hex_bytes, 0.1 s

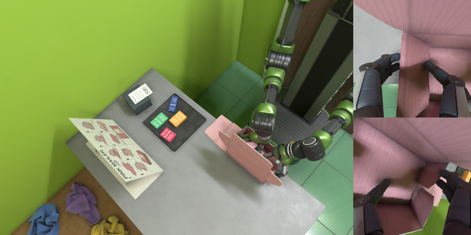R 182 1257 430, -52 85 -3, -84 -50 21, 100, tips 0 -56 145, 12 63 145, -12 59 147. L 284 1255 309, -39 83 -40, -68 3 73, 48, tips 0 34 145, 12 -31 147, -12 -31 146. Base. Camera 1304, -10 90 43, 99 12 0

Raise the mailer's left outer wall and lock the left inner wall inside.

8008008008008008003578008008008008008008008008008007F182180282F7D6B0C8007F17FB80080E7FA80080E7FA800800800
